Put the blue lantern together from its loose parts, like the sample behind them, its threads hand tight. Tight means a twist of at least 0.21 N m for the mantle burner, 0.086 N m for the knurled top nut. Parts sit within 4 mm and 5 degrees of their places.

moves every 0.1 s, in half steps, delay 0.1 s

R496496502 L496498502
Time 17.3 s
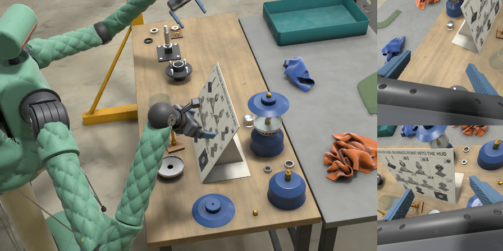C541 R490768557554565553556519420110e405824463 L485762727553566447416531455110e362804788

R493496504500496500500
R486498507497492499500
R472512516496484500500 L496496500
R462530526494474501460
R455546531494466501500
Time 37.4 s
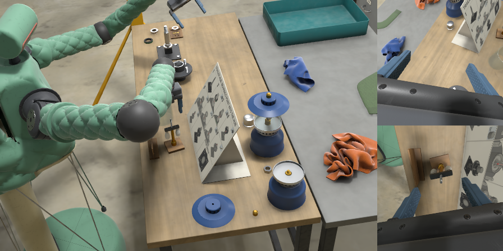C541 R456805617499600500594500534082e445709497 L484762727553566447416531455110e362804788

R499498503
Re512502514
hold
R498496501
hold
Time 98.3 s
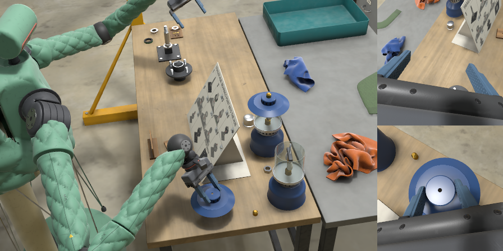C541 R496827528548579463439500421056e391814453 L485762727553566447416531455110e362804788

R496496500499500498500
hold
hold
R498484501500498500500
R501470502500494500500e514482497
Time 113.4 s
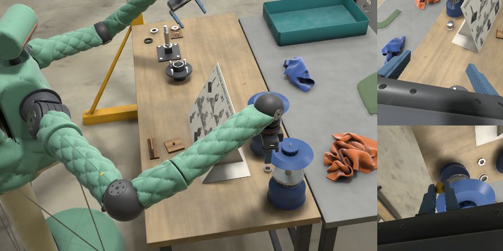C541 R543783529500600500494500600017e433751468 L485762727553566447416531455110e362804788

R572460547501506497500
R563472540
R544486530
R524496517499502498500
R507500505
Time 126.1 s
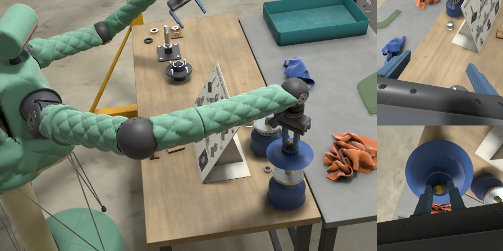C541 R561783542500600500423500564029e444718490 L485762727553566447416531455110e362804788

R496496500500392500500
R496496500500388500500
R496494500500386500500e519516511
R496494500500386500500
R496496500500388500500
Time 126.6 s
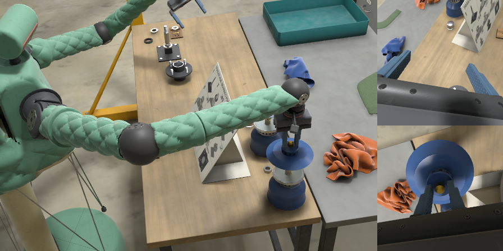C541 R562782541500600500402500478029e445723488 L485762727553566447416531455110e362804788

R496496500499388498500e517514512
R496496502500388500500
R496498500500388500500
R496494502500386500500e518512513
R496496500500390500500
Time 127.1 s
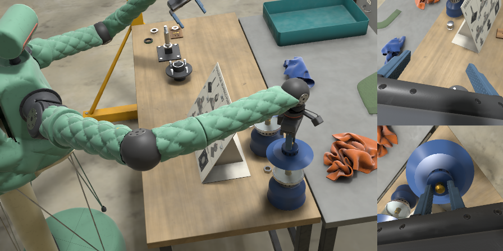C541 R562783541500600500468500405029e446726487 L485762727553566447416531455110e362804788

R496496500500386500500
R496494500502386499500
R496494500500388500500e515510513
R496496500500386500500
R496498502500388500500
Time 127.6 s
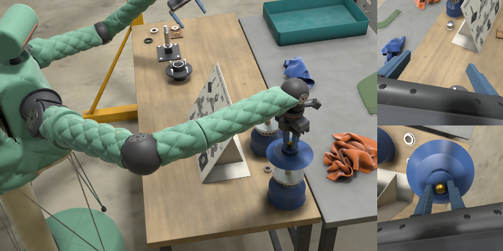C541 R562782541500600500564500423029e446730486 L485762727553566447416531455110e362804788

R496496502500384500500e516508514
R496494502500388500500
R496496500500388500500
R496494500500386500500
R496494500500386500500e516506514
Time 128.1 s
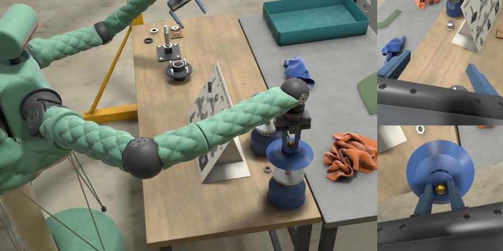C541 R562783541500600500599500513029e446732485 L485762727553566447416531455110e362804788

R496494500500386500500
R496498500500386500500
R496498502500386500500e517506516
R496496502500394500500
R496496500500432500500
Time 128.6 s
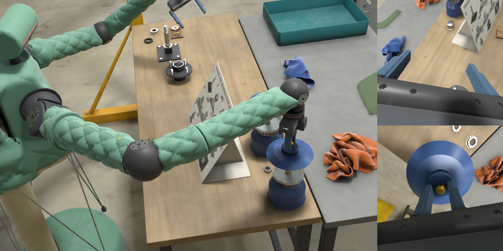C541 R561783541500600500539500592029e447735485 L485762727553566447416531455110e362804788

R496494500
R496494500500496500500
R496494502500500500483
hold
hold
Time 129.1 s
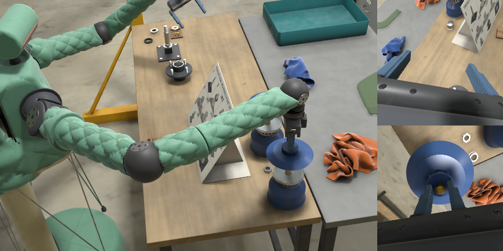C541 R561782541500600500510500599029e447735484 L485762727553566447416531455110e362804788

hold
hold
hold
R496496500500508500493
R496496500500546500504
R496496500500586500500
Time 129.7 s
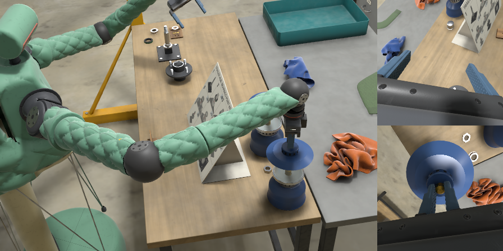C541 R561782541500600500512500599017e447735485 L485762727553566447416531455110e362804788

R496496502500610500500e514488520
R496496502500614500500
R496496500500614500500e516492519
R496496500500614500500
R496496500500614500500
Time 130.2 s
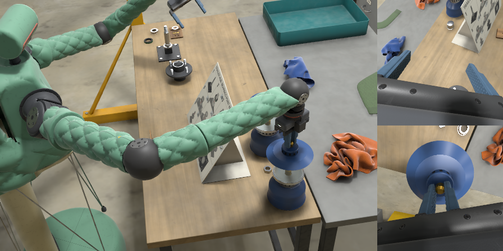C541 R562782542500600500585500552017e447733485 L485762727553566447416531455110e362804788

R496496500500612500500e514488520
R496496500500616500500
R495496498500612500500
R493496499500614500500e514488520
R493498499500612500500
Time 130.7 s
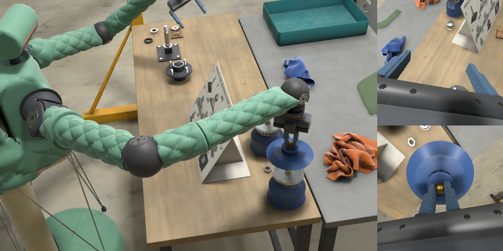C541 R562782541500600500589500453017e446731485 L485762727553566447416531455110e362804788

R494498501500614500500
R494498501501614502500e516484523
R494498501499616503500
R494498501501614502500e516486523
R494498501500614500500
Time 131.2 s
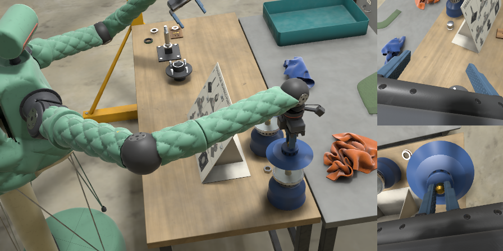C541 R562783541500600500507500400017e446728486 L485762727553566447416531455110e362804788

R494498501500616500500e515486521
R494498501498614501500
R494498501501612502500
R494498501501612502500e514484524
R494498501501614502500
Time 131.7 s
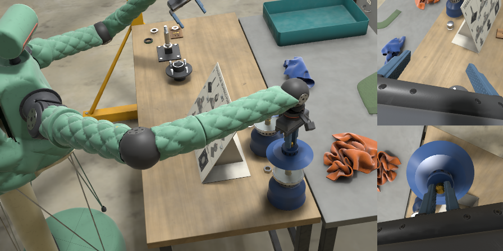C541 R562783541500600500418500442017e445724487 L485762727553566447416531455110e362804788

R495498503500614500500e514484524
R495498503500612500500
R495498503500610500500
R495498503501606502500e515482526
R495498503501568502500
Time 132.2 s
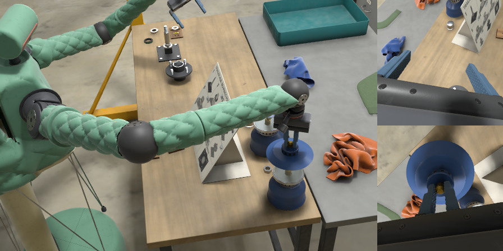C541 R562783541500600500408500540017e444720489 L485762727553566447416531455110e362804788

hold
R495496503500504500500
hold
hold
R496496502500498500514
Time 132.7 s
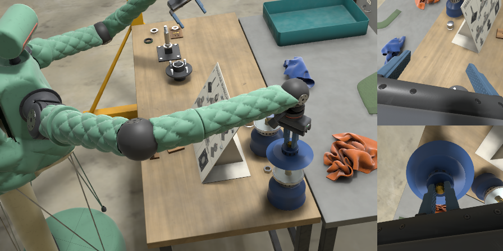C541 R562783541500600500425500566017e444719490 L485762727553566447416531455110e362804788

R496496502500498500512
hold
R496496500500500500500
R496496500500492500500
R496496500500454500500
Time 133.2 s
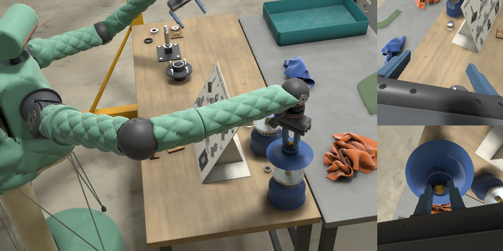C541 R562783541500600500424500565029e444719490 L485762727553566447416531455110e362804788

R496496500500414500500e520516513
R496496500500392500500
R496496500500386500500
R496494500500386500500e520516513
R496494500500386500500
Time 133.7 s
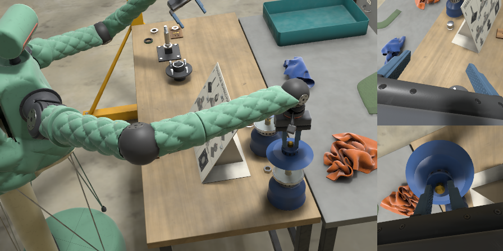C541 R562783541499600500401499489029e445722489 L485762727553566447416531455110e362804788

R496496500502388499500
R496496502500388500500e517514512
R496496500500388500500
R496496500500386500500
R496496500499388498500e515510513
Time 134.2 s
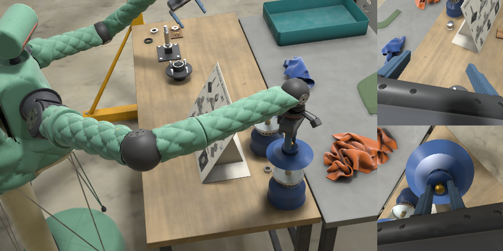C541 R562783541499600500458500409029e446727487 L485762727553566447416531455110e362804788

R496496502499388498500
R496496502500386500500
R496494502500386500500e516508514
R496494500500386500500
R495498498500386500500
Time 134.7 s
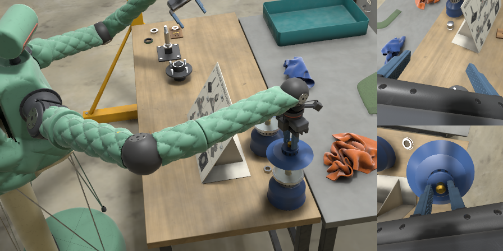C541 R562783541500600499555499417029e446729486 L485762727553566447416531455110e362804788

R496496500500388500500e516504514
R496496502500386500500
R496494502500386500500e519508515
R496494502500388500500
R496498500500388500500
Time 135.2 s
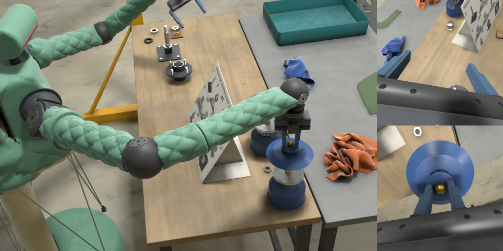C541 R562783541501600500600499504029e446732485 L485762727553566447416531455110e362804788

R496496500500386500500e517504516
R496494500500388500500
R496496500500386500500
R496496500500388500500e517504516
R496496500500394500500
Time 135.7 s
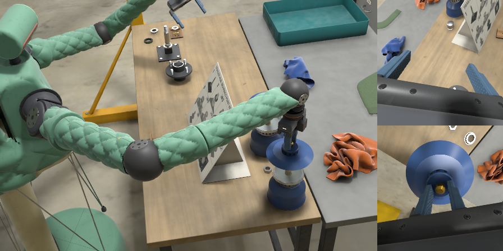C541 R562783541500600500548499587029e446734485 L485762727553566447416531455110e362804788

R496496500500432500500
R496494502500474500500
hold
R496496502498500501482
hold
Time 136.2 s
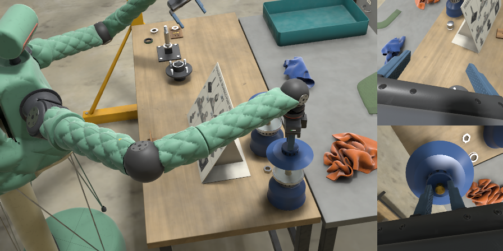C541 R562783541500600501510499600029e447735485 L485762727553566447416531455110e362804788

hold
hold
R496494500500508500500
R496494500500546500493
R496494500499588498504e514496515
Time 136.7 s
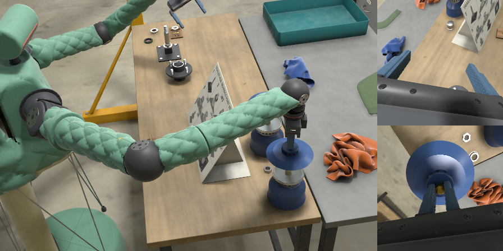C541 R562783541499600500515500599017e447735485 L485762727553566447416531455110e362804788

R496496502499610498500
R496496500500612500500
R496496500500612500500
R496496500500614500500e513490518
R496496500500616500500
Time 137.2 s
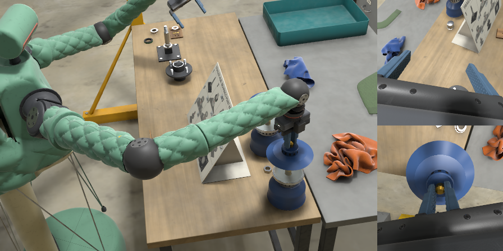C541 R562783542500600500590500543017e447733485 L485762727553566447416531455110e362804788

R496496500500614500500
R496496500500612500500e512488519
R496496500500612500500
R496496500500614500500e514490520
R494496501498614501500
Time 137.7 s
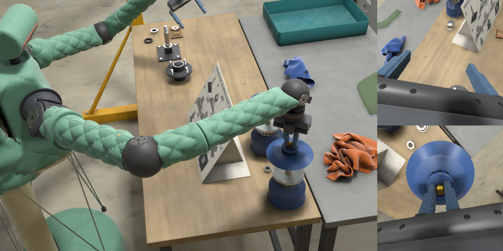C541 R562783541500600501584500446017e446731485 L485762727553566447416531455110e362804788

R494496501498614501500
R494496501500612500500e514488520
R493496499500614500500
R493496499500614500500
R494496501498614501500e514482524
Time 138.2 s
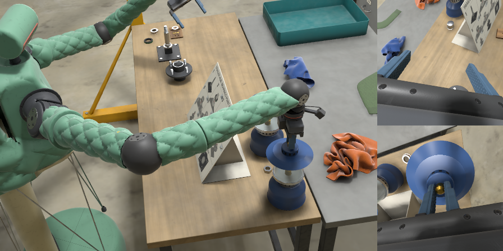C541 R562783541500600500497500400017e446729486 L485762727553566447416531455110e362804788

R494496501498614501500
R494496501500614500500
R494496501500614500500e514482524
R494496501501612502500
R495496503501614502500e515484526
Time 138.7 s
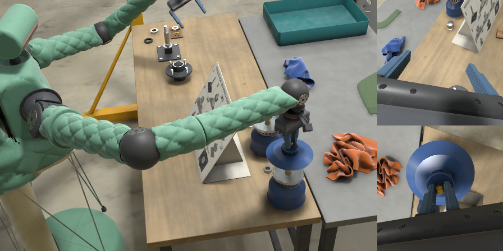C541 R562783541500600500413500451017e445725487 L485762727553566447416531455110e362804788

R495496503500614500500
R495496503500612500500e515482526
R495496503500612500500
R495496503500608500500
R495496503500568500500e516488523
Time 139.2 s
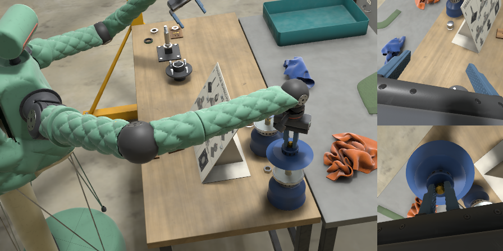C541 R562783541500600500412500548017e444721489 L485762727553566447416531455110e362804788

R495496503500526500500
hold
hold
R495496503500500500515
R496496502500500500512
hold
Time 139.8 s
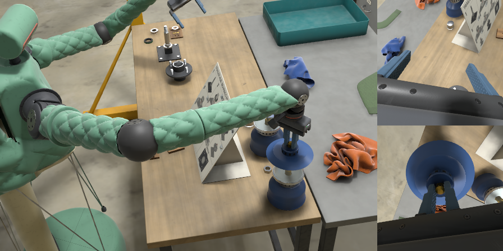C541 R562783541500600500425500566017e444719489 L485762727553566447416531455110e362804788

hold
R496494500500492500500
R496496500500454500500
R496496500500412500500
R496496500500390500500e518520509
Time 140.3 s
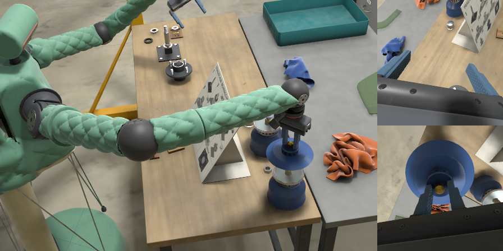C541 R562783541500600500417500556029e445720489 L485762727553566447416531455110e362804788

R496494500500388500500
R496498500500386500500
R496494502500388500500e518514513
R496494500500386500500
R496496500500388500500
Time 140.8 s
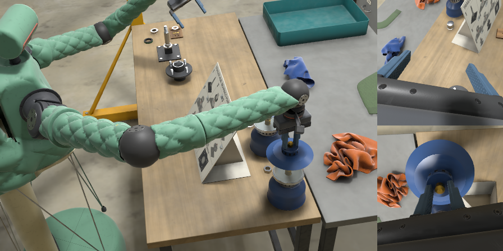C541 R562783541500600500409500459029e445724488 L485762727553566447416531455110e362804788

R496496500500386500500e517512512
R496496500500386500500
R496496500500386500500
R496496502500388500500e516510514
R496496502500388500500
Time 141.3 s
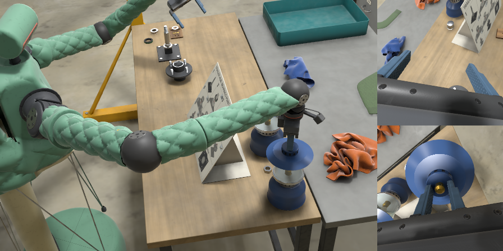C541 R562783541500600500487500401029e446728487 L485762727553566447416531455110e362804788

R496496500500388500500
R496494500502386499500e515508513
R496496500502386499500
R496496500500388500500
R496494502500386500500e517506516
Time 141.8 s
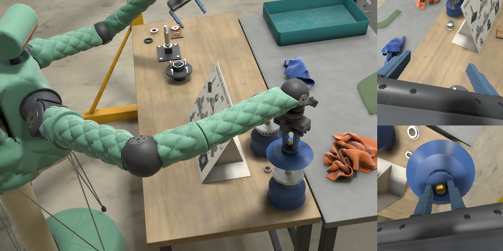C541 R562783541500600500578500437029e446731485 L485762727553566447416531455110e362804788

R496494502500386500500
R496498500500386500500
R496494500500386500500e517504516
R496494500500386500500
R496496500500386500500
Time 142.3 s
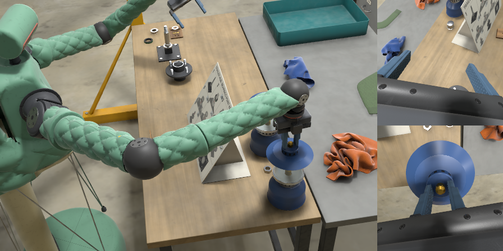C541 R562783541500600500594500534029e447733485 L485762727553566447416531455110e362804788

R496496502500386500500e517504516
R496496500500386500500
R496498500500394500500
R496496500500430500500
hold
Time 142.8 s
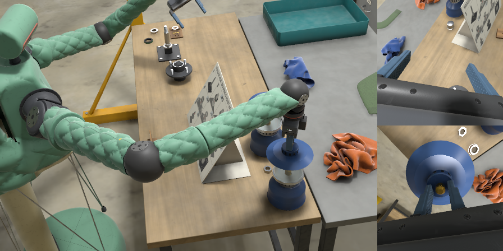C541 R561783541500600500522500598029e447735485 L485762727553566447416531455110e362804788

R496494502500496500500
R496494502500500500471
hold
R497496499
hold
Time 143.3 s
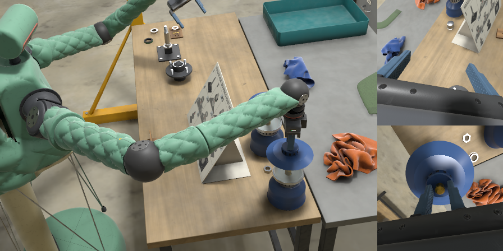C541 R561783542500600500510500600019e447735485 L485762727553566447416531455110e362804788

R496496502500508500500
R496496502500546500500e515498517
R496496502500588500500
R496496500500610500500
R496496500499612498500e513490516
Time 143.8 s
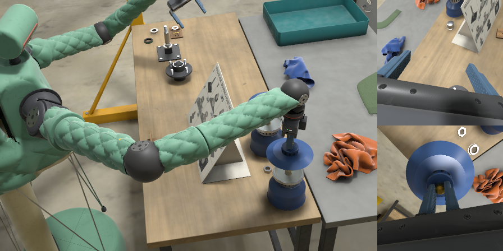C541 R562783541500600500541500591017e447735485 L485762727553566447416531455110e362804788

R496496500500612500500
R496496500500614500500
R496496500500614500500e514486520
R496496500500614500500
R496496500500614500500e514490520
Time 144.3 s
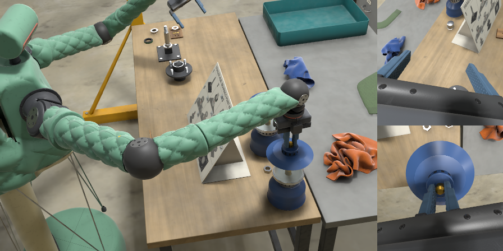C541 R562783542500600500599500513017e446733485 L485762727553566447416531455110e362804788

R495496498500614500500
R495496498500612500500
R493496499500614500500e514486520
R494496501498614501500
R494496501500614500500e515486521
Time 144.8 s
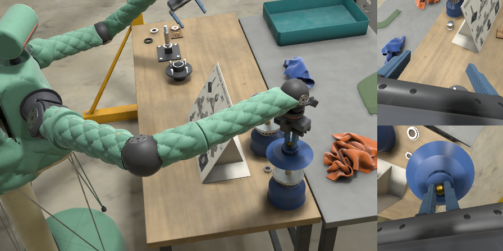C541 R562783541501600500563500422017e446731485 L485762727553566447416531455110e362804788

R494496501500614500500
R493496499501612502500e515486521
R494496501501612502500
R494496501501612502500e516484523
R494496501500612500500
